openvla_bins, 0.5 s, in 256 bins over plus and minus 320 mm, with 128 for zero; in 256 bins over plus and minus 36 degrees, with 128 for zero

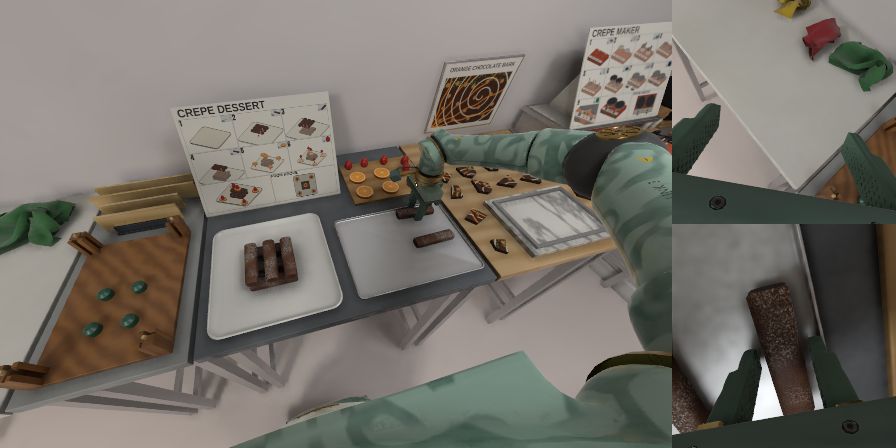R 237 -39 721, 0 64 77, -21 -75 63, 41. L -668 162 96, -63 8 77, 57 -62 53, 102. Base. Head -15 50. Camera 549, 0 -64 -77

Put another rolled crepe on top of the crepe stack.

128 128 128 128 128 128 78 128 128 128 128 128 128 237 128 128 128 128 128
